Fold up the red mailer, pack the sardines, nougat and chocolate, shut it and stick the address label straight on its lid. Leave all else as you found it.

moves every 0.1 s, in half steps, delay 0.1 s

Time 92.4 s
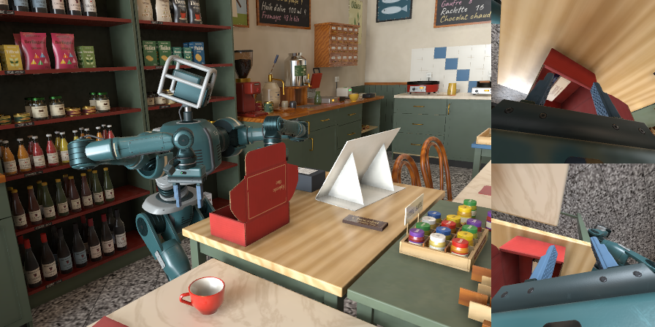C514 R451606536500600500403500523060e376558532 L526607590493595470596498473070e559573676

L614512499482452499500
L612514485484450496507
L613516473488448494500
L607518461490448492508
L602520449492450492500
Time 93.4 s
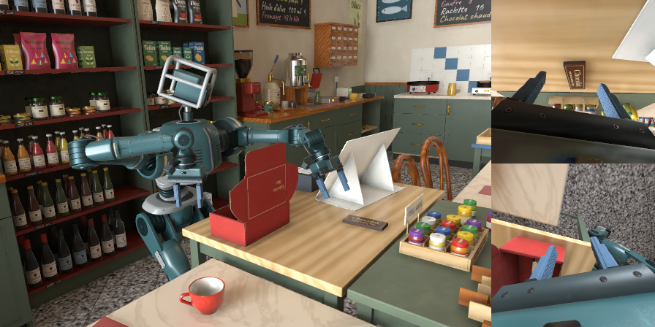C514 R451606536500600500403500523060e376558532 L583616571534587465579494561092e555578662

L556514438490468504500
L539510453492478504500
L517504477
L500500492
hold
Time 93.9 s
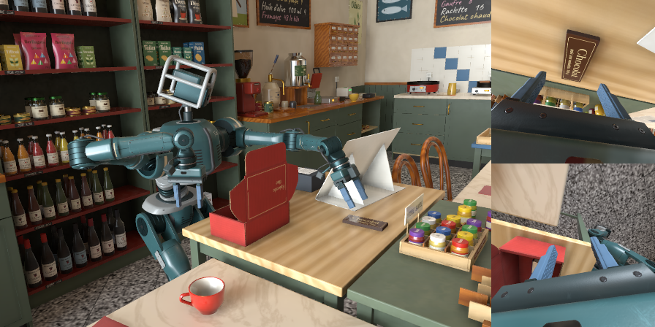C514 R451606536500600500403500523060e376558532 L594619560538587468565500576092e550578649

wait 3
L498500500
hold
hold
L508528496500498500500
L518556493500496500500
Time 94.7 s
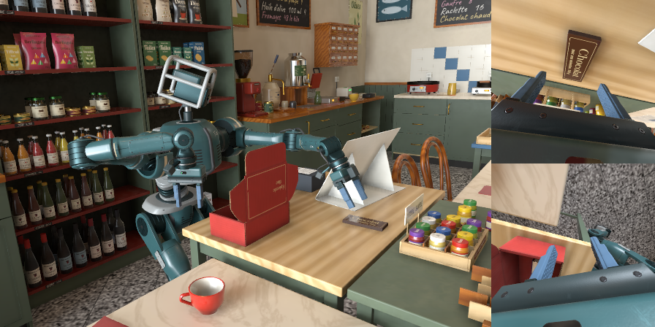C514 R451606536500600500403500523060e376558532 L594619559539586467565500576092e549579648

L520562491500496500500
L516552492
L510542494
L508532494
L504516496
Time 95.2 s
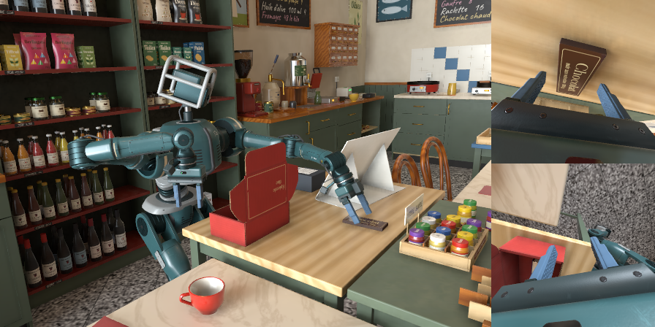C514 R451606536500600500403500523060e376558532 L598634558539586468563500578092e546585643

hold
hold
L500500500500498500495
hold
L500500500500500500495
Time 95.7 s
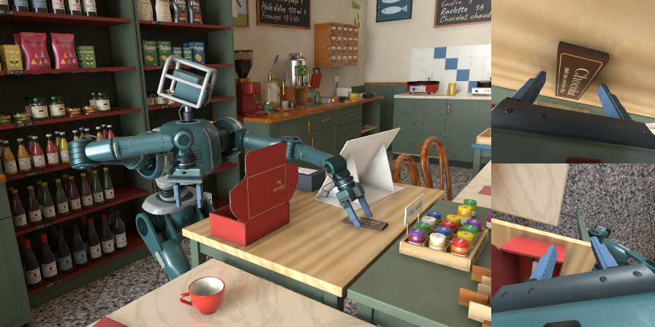C514 R451606536500600500403500523060e376558532 L598635557540586469563500578087e546585643

L500500500500500500495
L500500500500500500495
L500500500500500500495
L500500500500500500495
L500500500500500500495
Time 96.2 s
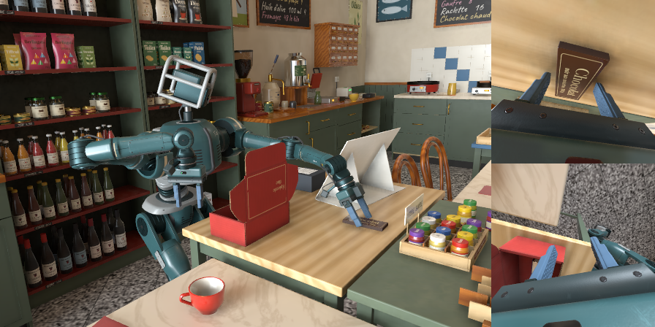C514 R451606536500600500403500523060e376558532 L598635557540586469563500578075e546585643

L500500500500500500495
L500500500500500500495
L500500500500500500495
L500500500500500500495
L500500500500500500495
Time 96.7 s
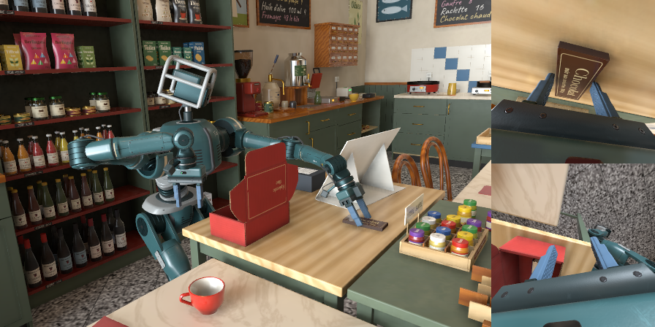C514 R451606536500600500403500523060e376558532 L598635557540586469563500578062e546585643

L500500500500500500495
L500500500500500500495
L500500500500500500495
hold
L500500500500500500495
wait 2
L494472504
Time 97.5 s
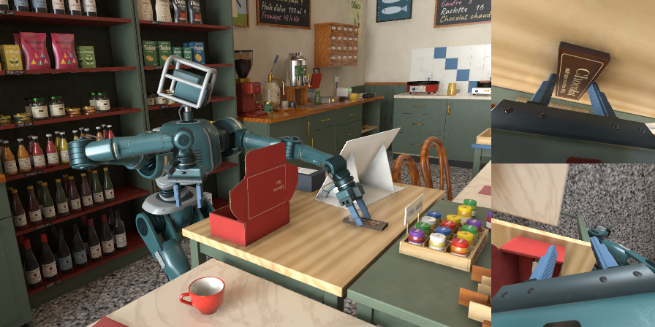C514 R451606536500600500403500523060e376558532 L598635557540586469563500578058e546585643

L488444510
L488432514
L484438516500502500500
L469448531500504496500
L452462553498506494500
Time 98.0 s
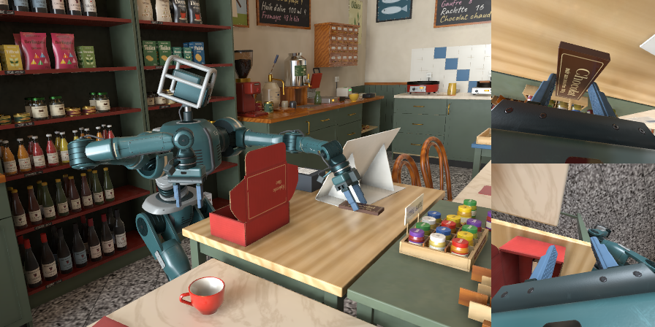C514 R451606536500600500403500523060e376558532 L593619562540586468564499577058e551579652

L440474568498510492500
L432480576500514490500e531490593
L426482580500516490500e523488591
L426484578500516494500e515492585
L424484576502518494500e510494576
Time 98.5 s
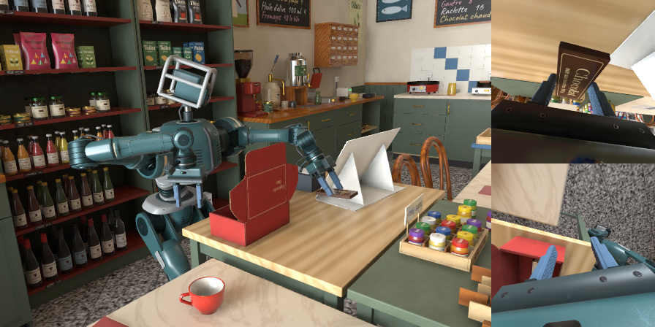C514 R451606536500600500403500523060e376558532 L574613582543581461573494568058e559576677

L420482574504520494500e504488566
L416482569504524494500
L412482565504528496500
L406482557504532500500
L401482547506538502500
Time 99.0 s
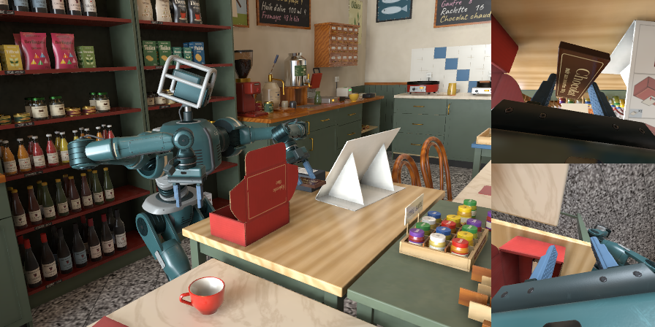C514 R451606536500600500403500523060e376558532 L550608600536581454587489549058e559574694

L393484525508548502500
L388488501508556506500e500486486
L391494471508560508500e503490456
L400498447508562510500e502496430
L410504427506560510500
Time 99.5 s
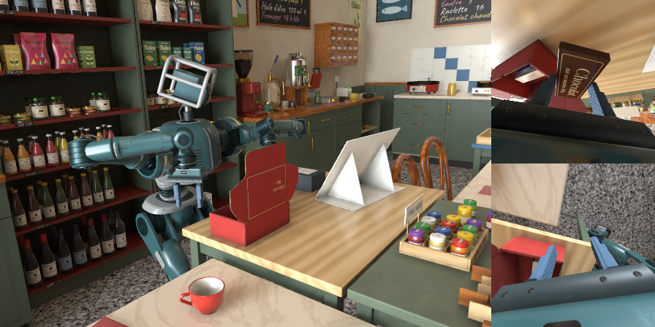C514 R451606536500600500403500523060e376558532 L521605597506586449600492499058e559572687

L420508418504558510500
L431512412504556508500
L439514412502550506500
L446516418500544504500
L454514427500540502500
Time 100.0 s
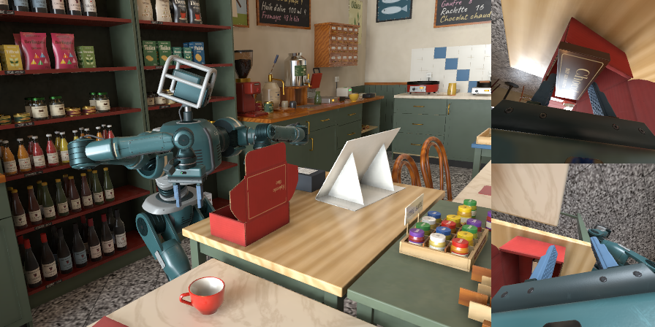C514 R451606536500600500403500523060e376558532 L503609575476587456587499451058e555576661

L460516431500536502500
L464516435498532502500
L477510461498520500500
L492502488
L502498498498500500500
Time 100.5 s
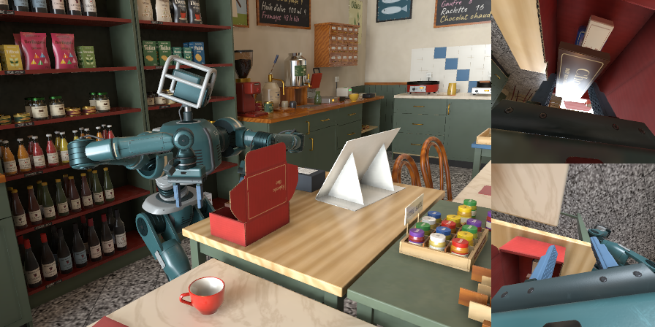C514 R451606536500600500403500523060e376558532 L496612562466587463574500432058e549579647

hold
L502504498
L510520492
L516538486
L514540484
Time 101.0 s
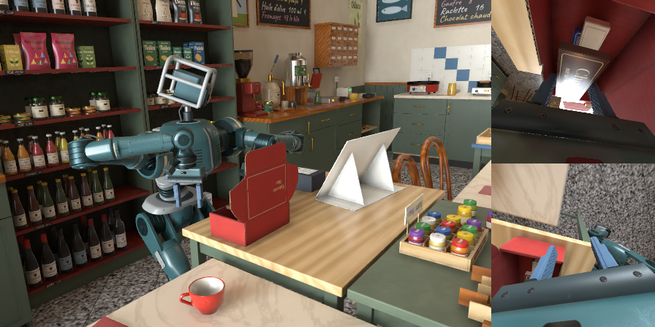C514 R451606536500600500403500523060e376558532 L498616560466586463574500432058e549581647

L510534488
L506526494
L502520498
L500518500
L500516500
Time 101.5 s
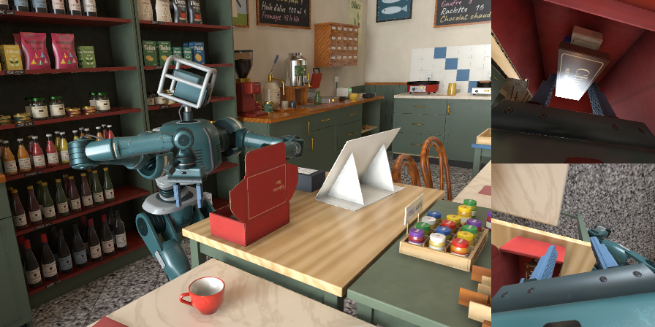C514 R451606536500600500403500523060e376558532 L499624559466586463574500432058e548585647

L500510500
hold
hold
L500500500500500500517
hold
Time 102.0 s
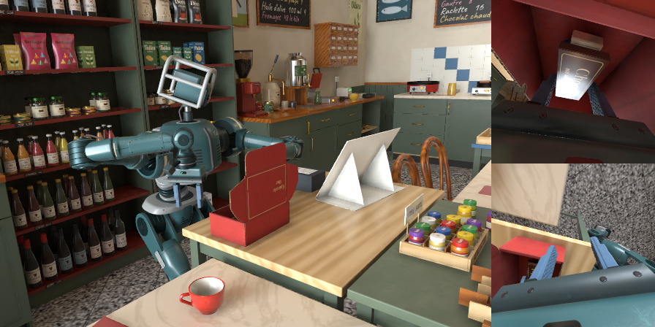C514 R451606536500600500403500523060e376558532 L499625559466586463574500432063e548586647

hold
hold
L498482504
L492448508
L481426517
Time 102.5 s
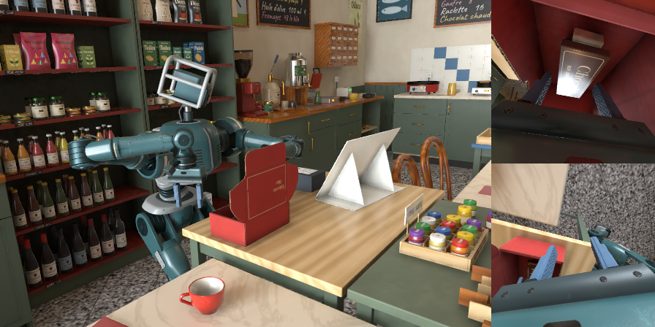C514 R451606536500600500403500523060e376558532 L499620559466586463574500432075e549583647

L467428529
L463442545502502498500
L464458561504506494500e508462514
L490474572506512488489e513466526
L528490581513522480500
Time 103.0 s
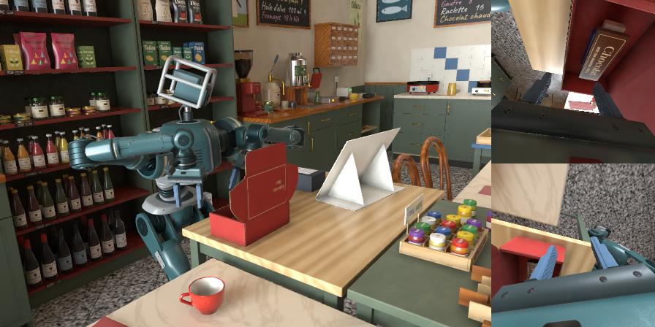C514 R451606536500600500403500523060e376558532 L491605573469589466570498429072e551573651

L557498586517530475483
L571504588521534471500
R517496482510510496493 L575504584521534471492
R550490451528526485500 L578502576517530475500
R572486430539538479488 L578500560513522482493
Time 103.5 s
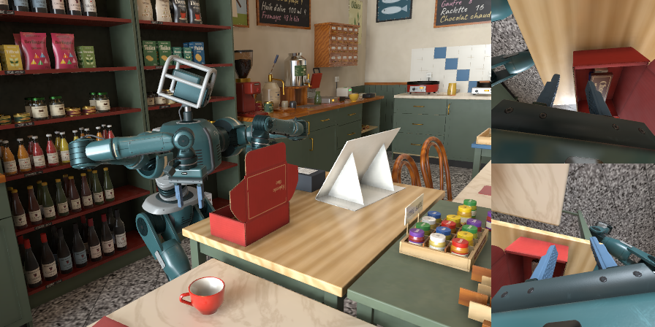C514 R456604531505599510405502532053e378558531 L509605596486598488546496411047e556568664

R576484422543542477500 L579498540508512490500
R578482422543542475494e548498485 L578496516500498500500
R578482420543542475500e556500486 L574492492494486512500
R562484438533534481500e546502489 L573488470487476524500
R529492471514516490500e520504495 L573486452481468531500
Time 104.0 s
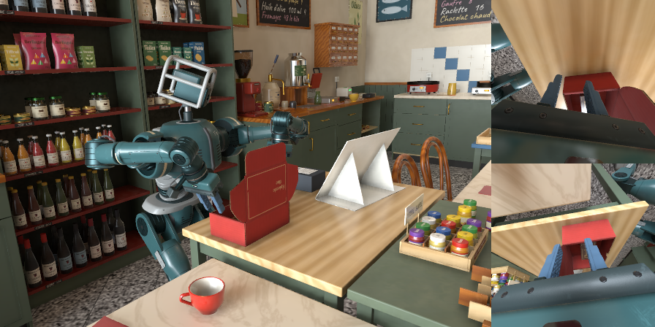C514 R476600511533586539424499565041e392558527 L530603598481597485551497414040e559571676

L574484442477462535500
R500500500 L574482438475460537500
L558486452481470527500
L529494477490484514500
hold
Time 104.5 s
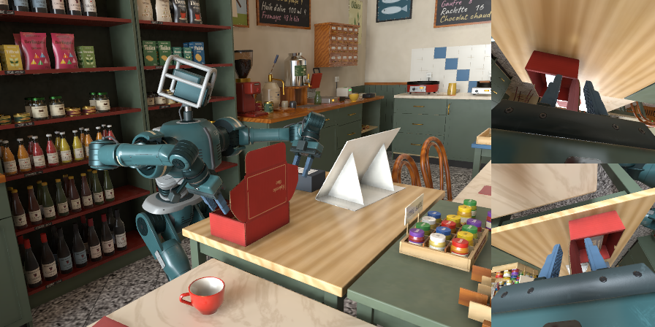C514 R477600510535585540426500567041e393559527 L546600586464585461574500433040e559577679

hold
hold
R520500511504500496500 L491500476498502502500
R539500521508502492493 L479500453494502506495
R545502525508502492500 L476500447492500508500
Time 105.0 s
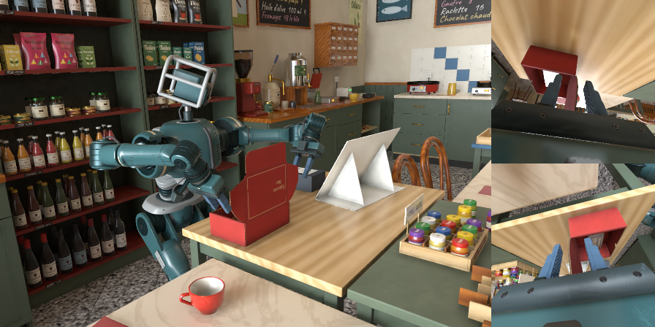C514 R481600513538582542426500567041e395559526 L544600581462583459573500432035e559577675

R541500527508500492480 L477500453492500508485
R533500527 L477500461494500506500
R523500521504500496460 L477500469496500504474
R514500512 L487500482
L496500494
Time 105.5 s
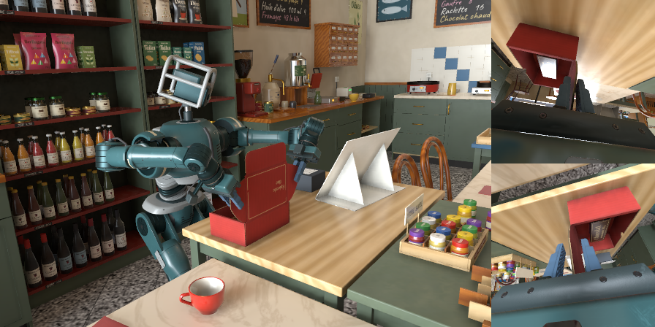C514 R489600519541579546426500567021e398560526 L538600571458579455573500432003e557579667

hold
hold
hold
R498500502500504500500 L498500502500496500500
R496500508500528500500 L492500506500472500500e507490530
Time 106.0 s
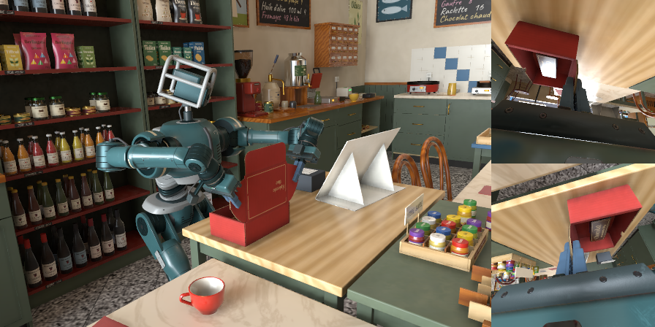C514 R489600519542579545427500568002e398560526 L538600571459579455574500433003e557579668

R492500516500552500500e432494514 L484500508500448500500
R489498520500562500500 L480500509500438500500
R493498522500562500500 L478500507500438502500
R495498522500562500500 L478500503500438500500
R497500524500562502500 L476500501502438500500
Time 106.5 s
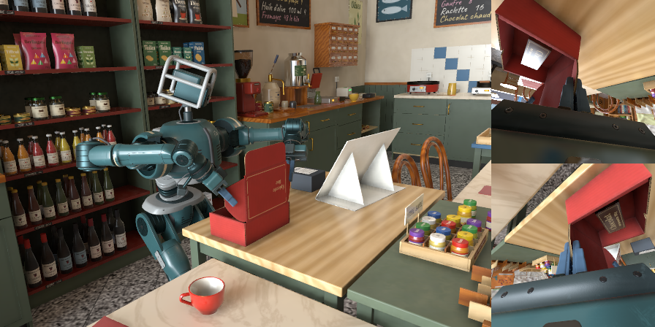C514 R487600523560578515474501597002e380560530 L534600574490578439599499483003e559574678

R499500524502562502500 L476500497502438502500
R501500524500562502500 L476500495502438502500
R505498522500562502500 L476500493502438500500
R509498522500562500500 L476500491502438500500
R511498520500562500500 L476502489500440502500
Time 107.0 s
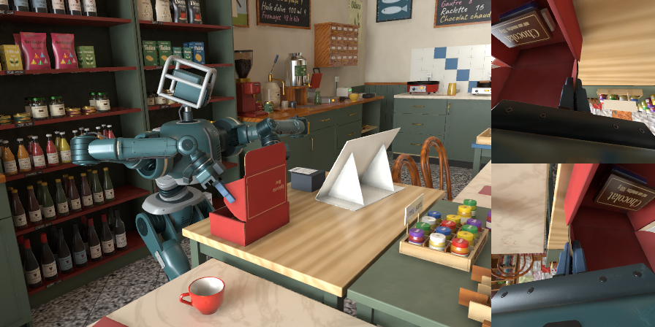C514 R487600529558579478535500594002e380553531 L528599573527579445590500543003e555566665

R513498520500560500500 L478502487500440502500
R515498520500560500500 L478502483502438502500
R513498518502552500510 L480502485502448502510
R504498508500506500507 L490502498500494502507
R492498496500458502513 L502500512500542500508
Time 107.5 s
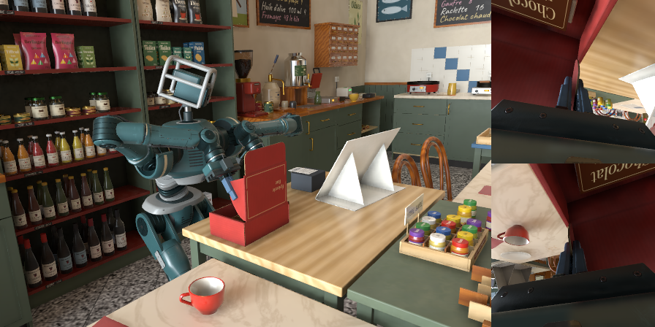C514 R489600533544579456571500571009e395543532 L524600571548579461564500577010e548562648

R480498489500438502500 L507498520500564500500e545516585
R476500489500434500512 L509500522500568500506e541518593
R472500489500432500500 L511500528500566500500
R468500487500434500515 L509498532500566500503
R466500487500434500500 L511498534500566500500
